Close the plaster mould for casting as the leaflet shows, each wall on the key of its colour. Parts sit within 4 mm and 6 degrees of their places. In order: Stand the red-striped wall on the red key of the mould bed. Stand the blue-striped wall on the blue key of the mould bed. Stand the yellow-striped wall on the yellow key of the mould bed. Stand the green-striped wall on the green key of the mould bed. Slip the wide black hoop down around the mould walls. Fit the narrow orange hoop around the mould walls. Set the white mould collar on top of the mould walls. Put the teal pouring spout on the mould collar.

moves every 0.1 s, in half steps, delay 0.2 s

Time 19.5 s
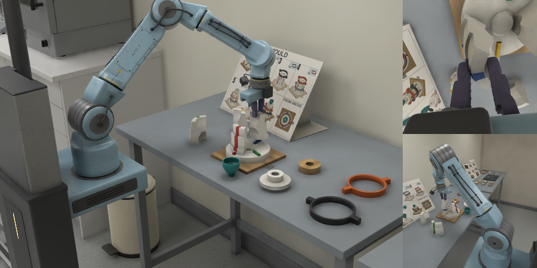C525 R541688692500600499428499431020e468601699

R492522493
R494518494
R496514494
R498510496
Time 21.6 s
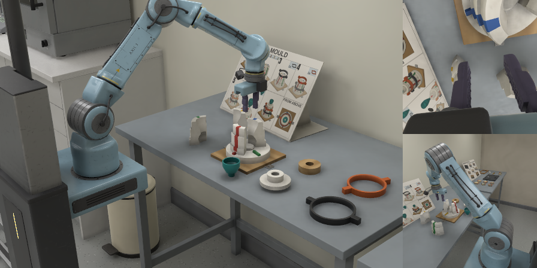C525 R536686707499600498424498435038e461601707

R478510604502516498500
R482508589502512498500
R483510575502508500500
R489514547502504500500
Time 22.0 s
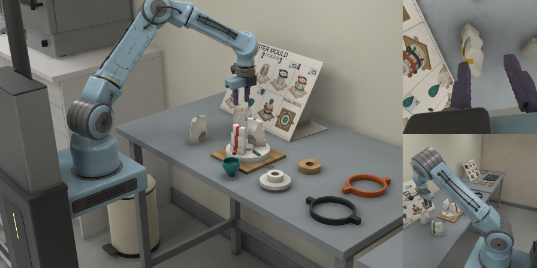C525 R530689732500600499416500446038e456606719

R496516526
R499510510
R498504502
hold
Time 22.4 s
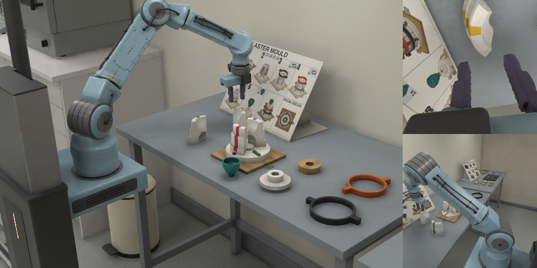C525 R528692739500600500415500448038e455608722

hold
R505506492
R511514483500502500500
R515526477
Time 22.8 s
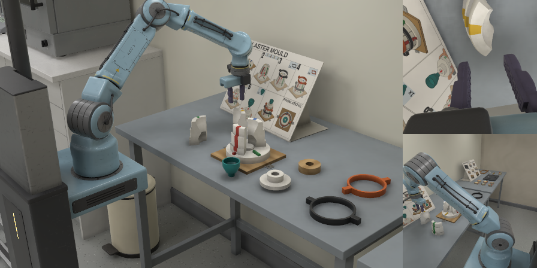C525 R528692739501600500415500448038e455608722

R515536477
R511538485
R504534494
R496524496
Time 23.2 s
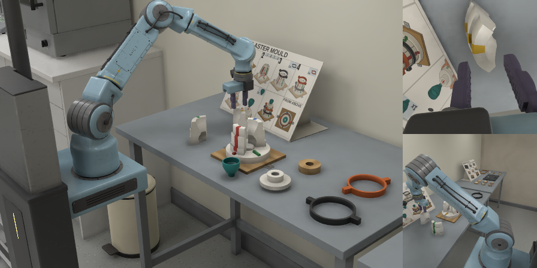C525 R531698734500600500414500449038e459611722

R490514495
hold
hold
hold
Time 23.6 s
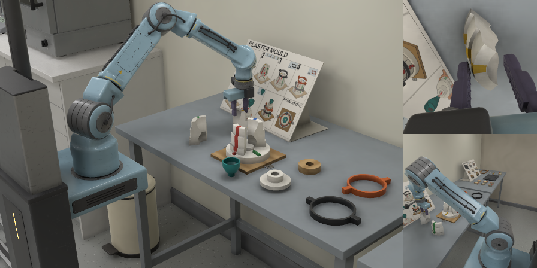C525 R530703734501600500414500449038e459612722

R500500498500500500462
hold
R500500500
hold
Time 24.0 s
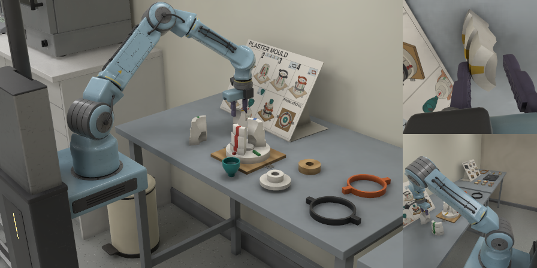C525 R530703733501600500414501449028e459612722

hold
hold
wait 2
R500484500
R498464498
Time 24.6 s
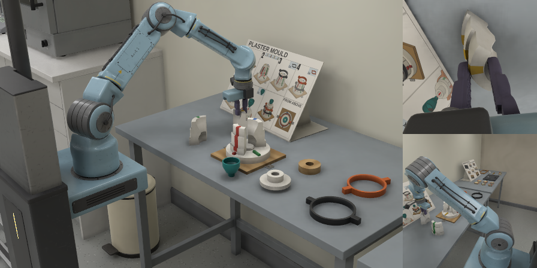C525 R530703733500600500414500449020e459612722

R489438491500488500500
R479424479500472500500
R466428466500452500500
R457440457500436502500
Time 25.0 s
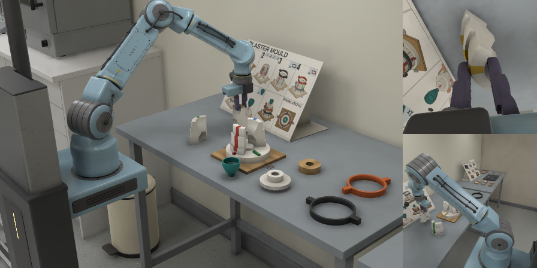C525 R528691731501600500420501440020e455604718

R455448451500428502500
R459450448500426500500
R466448444498426500500
R476448441498426500500
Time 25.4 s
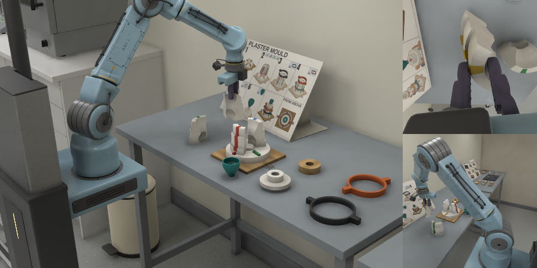C525 R520681722500600500453500412020e448591704

R488450437500426502500
R498452434500428502500
R510460433500428500500
R516476433500428500500
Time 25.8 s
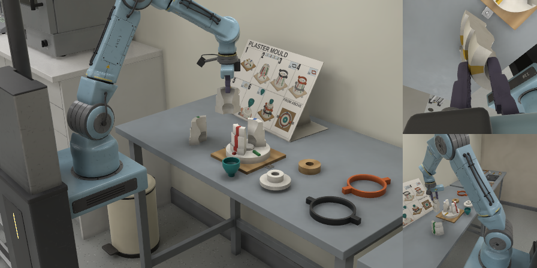C525 R516670709500600500507500400020e444583690

R516520439500430500500
R515564453500438500500
R508586473500460500500e541520507
R503586486
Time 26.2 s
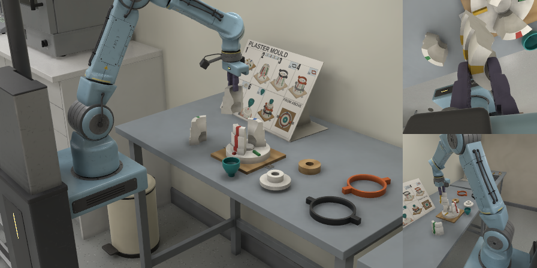C525 R519670695500600500557500418019e448583683

R500566496500498498500
R500544498
R498520500
hold
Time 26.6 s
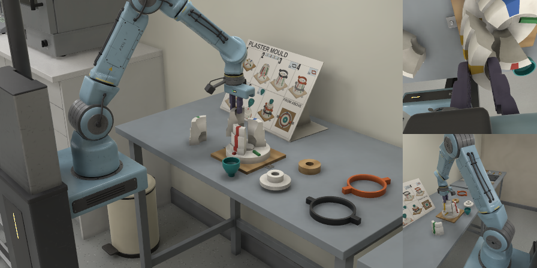C525 R520687692500600500566500425019e455587685

R500500502
hold
hold
hold
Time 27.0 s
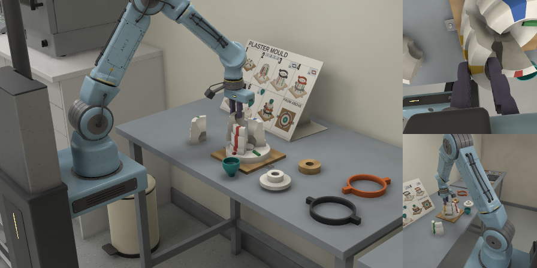C525 R520688693500600500566500425019e455587686

R506508494498498498500
R511520489496496494500
R511524491
R506520494498500498500
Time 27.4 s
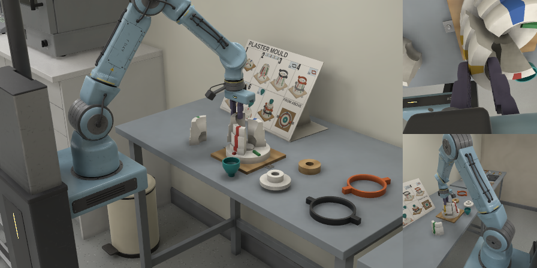C525 R521690692502600498567497426019e457588686

R504514494
R502510496
hold
R500500500
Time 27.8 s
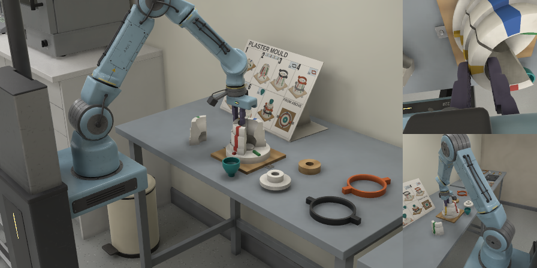C525 R522694690503600498567496426019e459590687

hold
hold
R500502500500500500512
hold
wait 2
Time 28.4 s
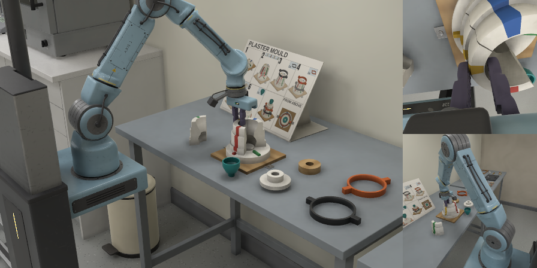C525 R522694691503600498567496426027e459590687

R500492500
R496478504
R483464513500498500506
R464460526
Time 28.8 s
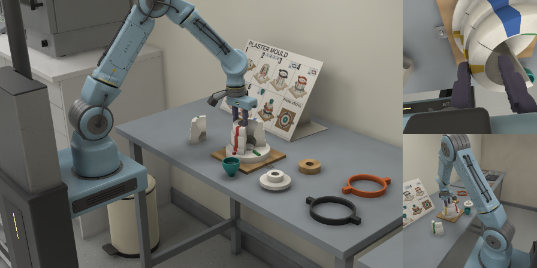C525 R521691691503600498567496426032e458589687

R438470540500496502500
R413492556502492502500
R398508564502488502500
R394514567502488504500
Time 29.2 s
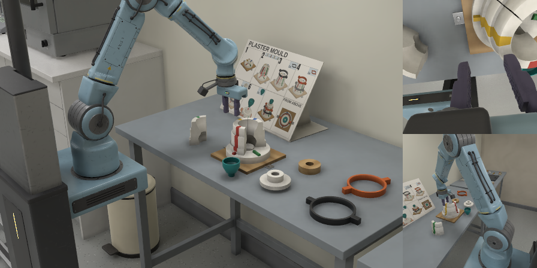C525 R509687699503600498570497429038e447583687

R402512564502490504500
R413510556502492502500
R434512542500494502500
R460516527
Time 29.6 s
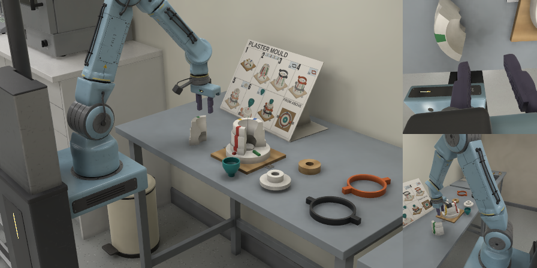C525 R487689712501600500575499434038e436580688

R479516515
hold
hold
hold
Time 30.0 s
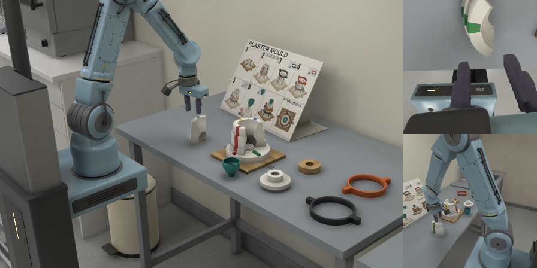C525 R481692716500600500576500435038e434580690

hold
R506508508
R513516515
R517526521502500500500
R517534521
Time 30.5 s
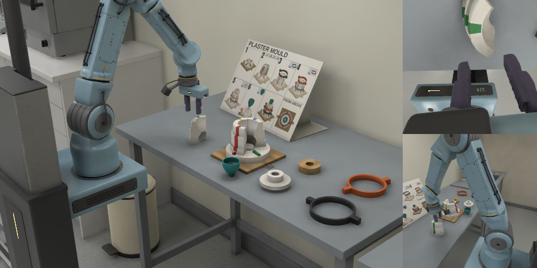C525 R482693717500600500576500435038e436581692

R513538513
R506534506
R504524496
R506514494
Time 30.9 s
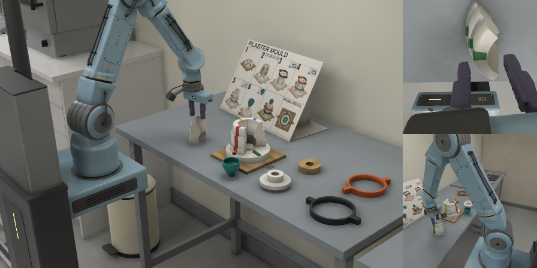C525 R485700721500600501576500435038e442585697

R506506496
hold
hold
R500500500500500500462
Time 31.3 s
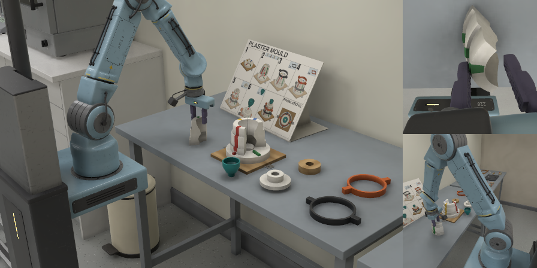C525 R486703720500600501576500435038e444586697

hold
hold
hold
hold
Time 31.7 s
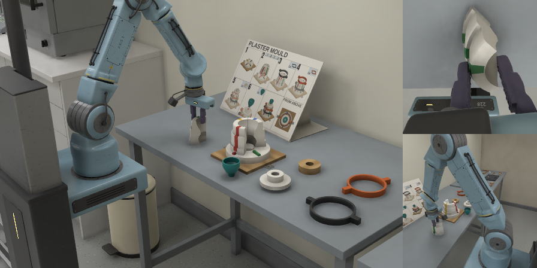C525 R486703720500600501576500435020e444586697

hold
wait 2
R500484500
R500466498
R506442494500506500500
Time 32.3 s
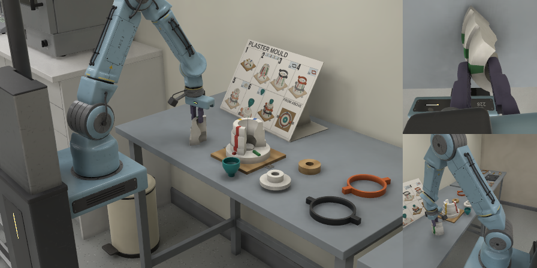C525 R486703720500600500576500435020e443585697

R511424489500518500500
R523418481500540498500
R534426468500560500500
R540444463500568500500
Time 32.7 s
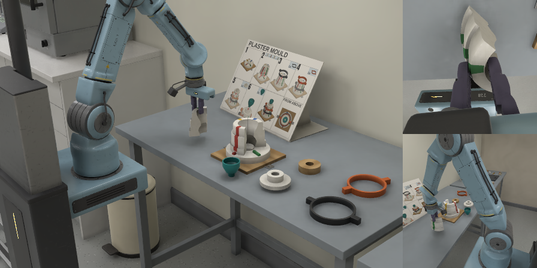C525 R488689718501600501569500428020e436580690

R540458463500568500500
R540462461500570500500
R542464461498570500500
R542464461498570500500e504504508
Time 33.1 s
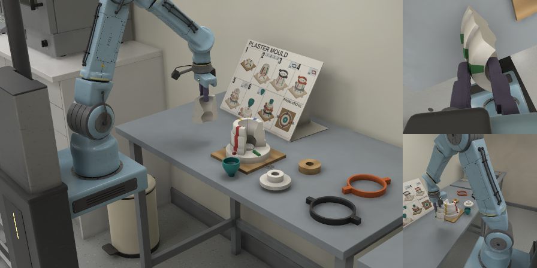C525 R496678710501600501525500403020e434579687

R542466461500568500500
R542466461500568500500
R542464459500570500500
R542464461500570500500
